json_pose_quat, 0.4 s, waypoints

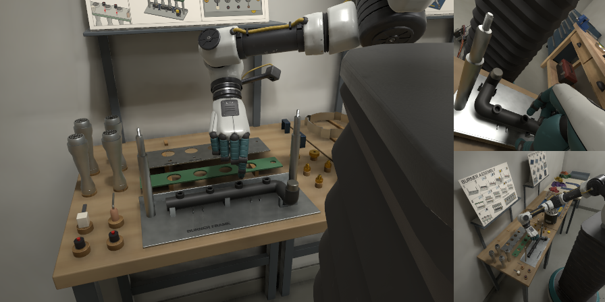R 262 -427 70, -5 4 -100, -21 98 5, 25, tips 15 19 124, 15 74 125, 6 43 74, -10 40 66, -21 39 60. Base. Camera 188 160 393, 15 -89 -44, -99 -16 -2
{"arm": {"position": [0.262, -0.427, 0.070], "rotation": [0.022, 0.106, -0.994, -0.024], "gripper": 0.025, "thumb": [0.015, 0.019, 0.124], "index": [0.015, 0.074, 0.125], "middle": [0.006, 0.043, 0.074], "ring": [-0.010, 0.040, 0.066], "little": [-0.021, 0.039, 0.060]}, "base": [0.000, 0.000, 0.000]}

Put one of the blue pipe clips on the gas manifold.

{"arm": {"position": [0.278, -0.475, 0.078], "rotation": [-0.011, -0.127, -0.992, -0.026], "gripper": 0.024, "ring": [-0.010, 0.041, 0.066], "little": [-0.021, 0.039, 0.059]}}
